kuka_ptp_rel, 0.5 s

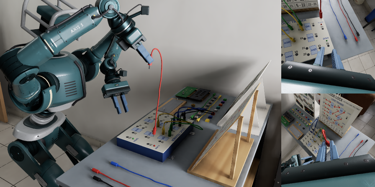R joints 137 45 -99 80 118 -80 3, 521 -198 404, 50 38 -78, 61 -79 1, 11. L joints 137 11 -117 124 75 -39 84, 381 -77 146, 48 -44 -76, -68 -73 -1, 22. Torso joints 268. Base. Camera 742 -1000 600, -27 89 -36, 96 30 0

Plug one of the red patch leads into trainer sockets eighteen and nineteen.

R: PTP_REL {A1 3.32, A2 0.61, A3 2.92, A4 12.24, A5 4.10, A6 1.89, A7 6.40}
R: GRIP(0.0)
L: PTP_REL {A1 0.14, A2 0.05, A3 0.07, A4 -0.07, A5 0.37, A6 0.03, A7 -0.30}
SET_torso({t1 -1.2})
